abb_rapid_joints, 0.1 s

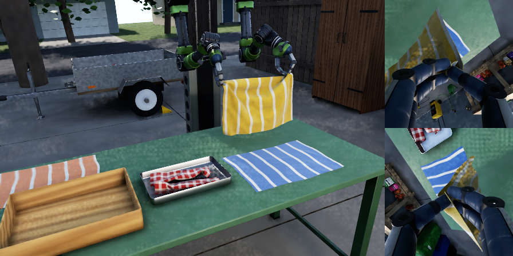R joints -1 6 116 -17 -59 -154, 630 -238 348, 44 0 -90, -84 36 -41, 0, tips 0 -5 142, 12 6 145, -12 7 145. L joints -19 12 110 -42 -75 -120, 633 131 349, 44 0 -90, 68 66 33, 0, tips 0 6 142, 12 -7 145, -12 -7 145. Torso joints 797. Base. Camera 1778 -847 673, -86 34 -39, 39 92 -5
T_ROB_R: MoveAbsJ [-1.2,6.4,115.6,-16.7,-59.0,-154.3], vmax, fine, tool0;
T_ROB_R: g_MoveTo 0.0;
T_ROB_R: Set_thumb [0.0,-5.0,141.9];
T_ROB_R: Set_index [11.5,6.0,144.5];
T_ROB_R: Set_middle [-11.5,7.3,144.8];
T_ROB_L: MoveAbsJ [-18.6,11.8,109.7,-42.1,-74.6,-120.1], vmax, fine, tool0;
T_ROB_L: g_MoveTo 0.0;
T_ROB_L: Set_thumb [0.0,6.0,142.0];
T_ROB_L: Set_index [11.5,-6.9,144.6];
T_ROB_L: Set_middle [-11.5,-6.7,144.6];
Set_torso [797.1];
Set_base [0.0,0.0,0.0];

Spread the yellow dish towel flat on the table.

T_ROB_R: MoveAbsJ [-0.6,10.6,109.2,-16.5,-54.9,-154.1], vmax, fine, tool0;
T_ROB_R: g_MoveTo 0.5;
T_ROB_R: Set_thumb [0.0,1.2,138.9];
T_ROB_R: Set_index [11.5,1.2,143.0];
T_ROB_R: Set_middle [-11.5,1.1,142.3];
T_ROB_L: MoveAbsJ [-16.7,15.8,103.3,-42.2,-70.6,-118.3], vmax, fine, tool0;
T_ROB_L: Set_thumb [0.0,-0.5,139.0];
T_ROB_L: Set_index [11.5,-0.9,142.1];
T_ROB_L: Set_middle [-11.5,-1.0,142.4];
